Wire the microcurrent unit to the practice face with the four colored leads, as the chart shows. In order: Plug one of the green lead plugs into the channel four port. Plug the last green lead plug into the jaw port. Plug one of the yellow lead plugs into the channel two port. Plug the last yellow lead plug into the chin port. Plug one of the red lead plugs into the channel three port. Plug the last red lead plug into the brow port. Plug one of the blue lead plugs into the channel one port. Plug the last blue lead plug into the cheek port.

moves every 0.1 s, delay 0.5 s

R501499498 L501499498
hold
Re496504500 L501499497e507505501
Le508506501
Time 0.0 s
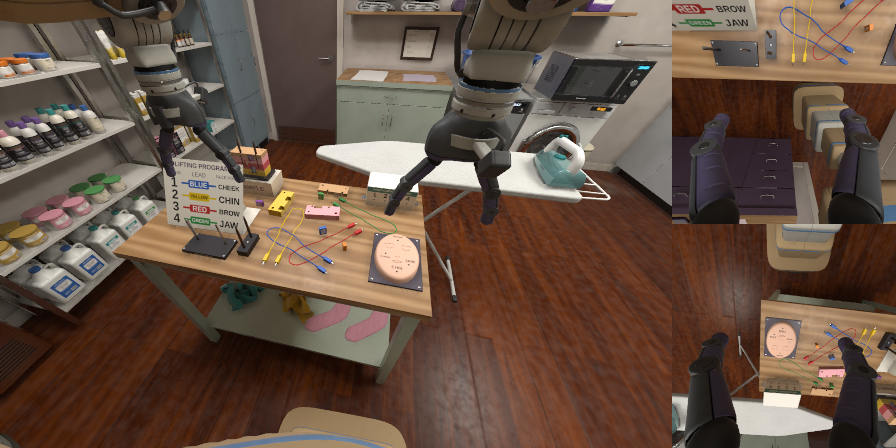C543 R545559322500600500401500514126t500426646i500574647e575486272 L438561355500600500599500485126t500575646i500426647e429494300

L501499497
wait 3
R501501498e498506503 L501501498e504505502
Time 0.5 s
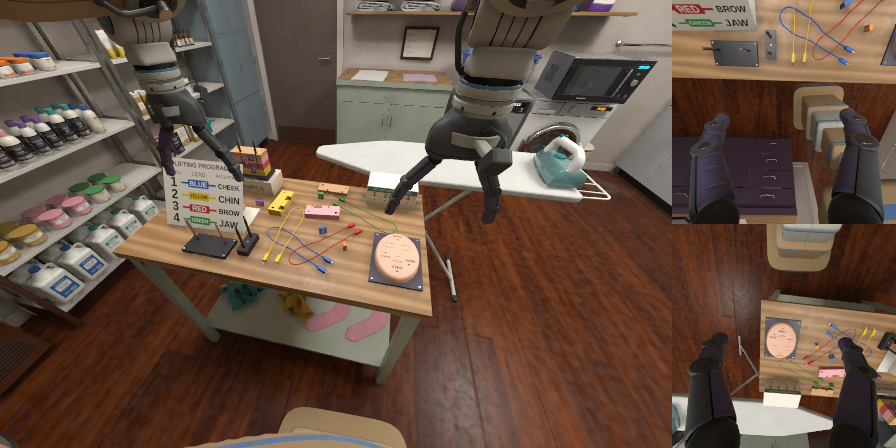C543 R545558322500600500401500514126t500426646i500574647e574485272 L438560355500600500599500485126t500575646i500426647e429494300

R501506498e499513505 L501506498e504510502
R501514499e499522508 L501513498e503516501
R501521499e501528510 L500520497e500521502
R501526498e503532511 L500526497e496524502
R501525498e503531509 L501526498e497524502
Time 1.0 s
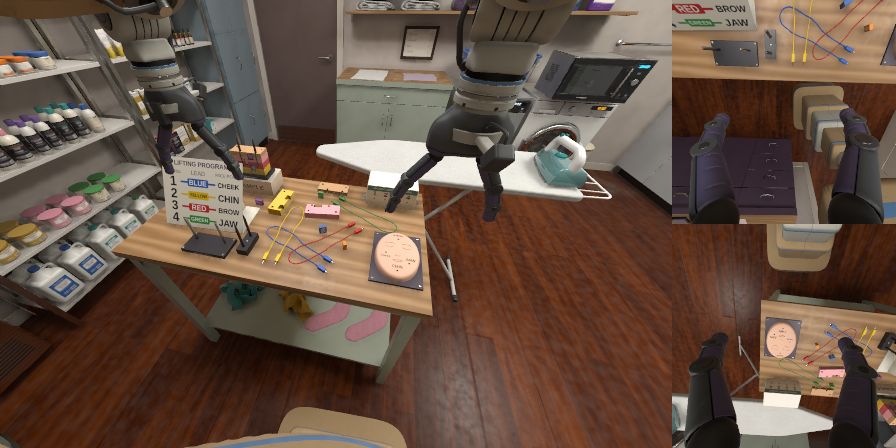C543 R545557322500600500401500514126t500426646i500574647e574485272 L438560355500600500599500485126t500575646i500426647e430494300

R501521498e500526506 L501521498e501522502
R501519498e498523504 L501519497e502521502
R501521497e499524504 L501521497e501522502
R500520498e499523502 L501520498e502522502
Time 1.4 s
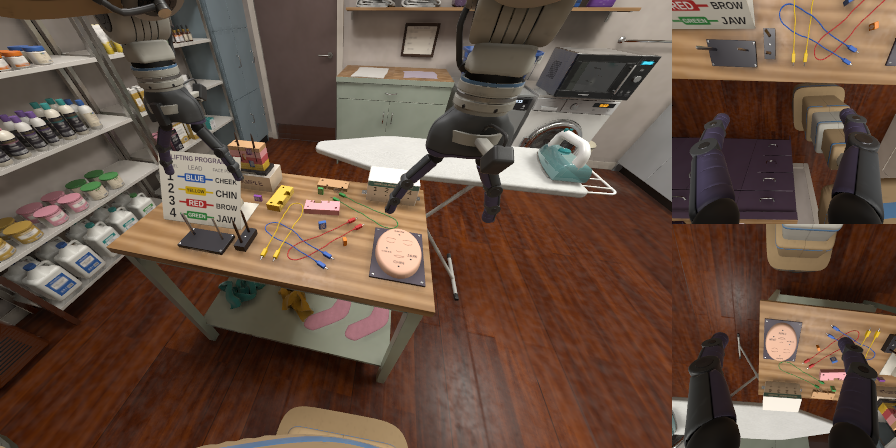C543 R545558322500600500401500514126t500426646i500574647e575486274 L438560355500600500599500485126t500575646i500426647e430493300

R501520498e499522502 L500519498e502521502
R501520498e499522502 L500519498e502521502
R501520498e499522502 L501520498e502521502
R501518498e498521501 L501518498e503521501
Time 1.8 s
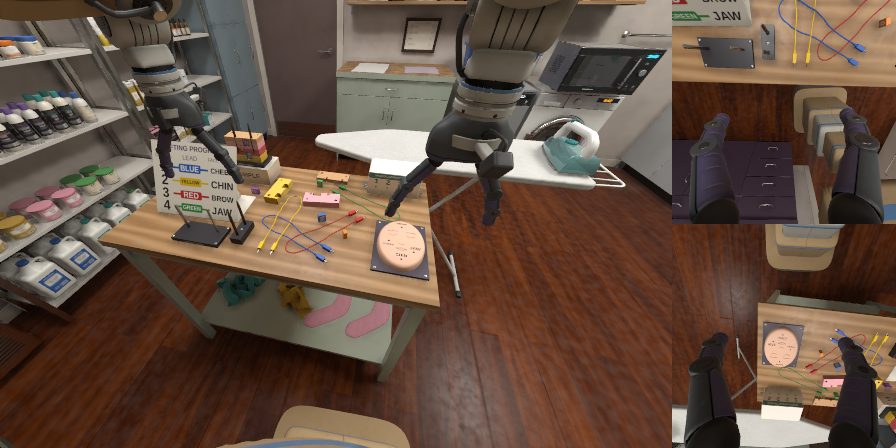C543 R545559321500600500401500514126t500426646i500574647e576488276 L438561354500600500599500485126t500575646i500426647e428492299

R501512498e496518499 L501511497e506518500
R501505498 L501504497
hold
hold
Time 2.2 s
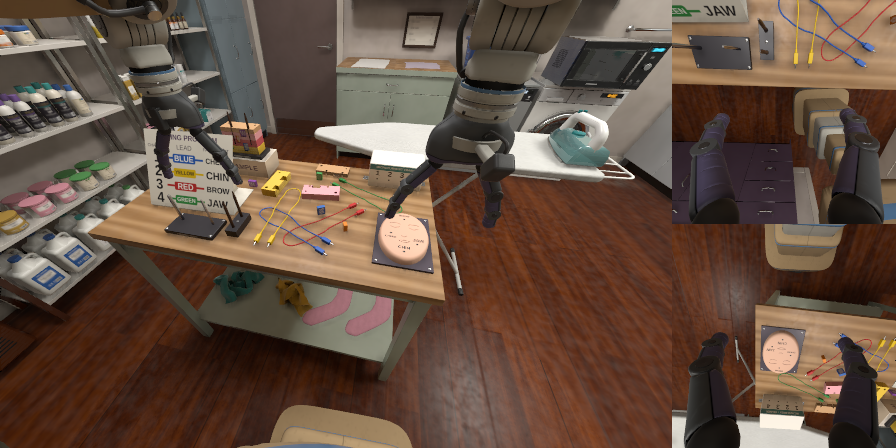C543 R544559320500600500401500514126t500426646i500574647e576488275 L438561353500600500599500485126t500575646i500426647e427492298

hold
hold
hold
B503504507
